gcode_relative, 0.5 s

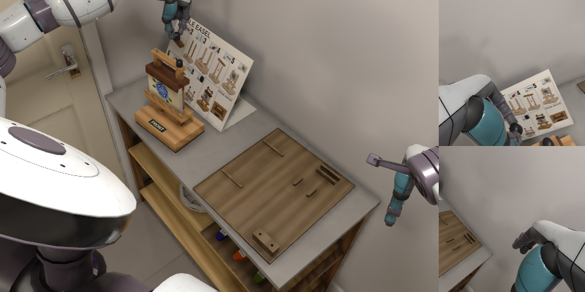R 576 -387 422, 0 0 -100, 100 0 0, 119, tips 21 -14 152, 30 130 154, 6 130 155. L 839 378 404, -11 1 -99, -98 13 11, 6, tips 22 -39 153, 24 -74 154, 9 -55 79. Base. Camera -27 -307 1129, 55 34 -76, 52 -86 0

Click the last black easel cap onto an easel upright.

T2 G91 G1 X-11.8 Y60.3 Z-21.3 A-0.2 B0.3 C-3.8 S0.0
